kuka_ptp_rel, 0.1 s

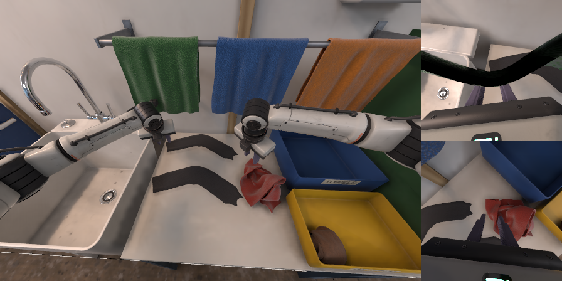R joints 83 32 -91 102 66 -93 125, 503 -164 912, 24 -20 -95, -80 -59 -8, 36. L joints 65 35 -71 87 45 -81 66, 623 222 882, 45 12 -88, 27 -96 0, 36. Torso joints 386. Base. Head 0 45. Camera 152 0 1357, 71 0 -71, 0 -100 0

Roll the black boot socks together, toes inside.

R: PTP_REL {A1 0.07, A2 -3.18, A3 -1.34, A4 -4.65, A5 -0.38, A6 1.72, A7 -3.14}
L: PTP_REL {A1 -0.06, A2 -0.93, A3 -0.44, A4 -1.49, A5 -0.83, A6 0.61, A7 -0.13}
SET_torso({t1 -1.9})
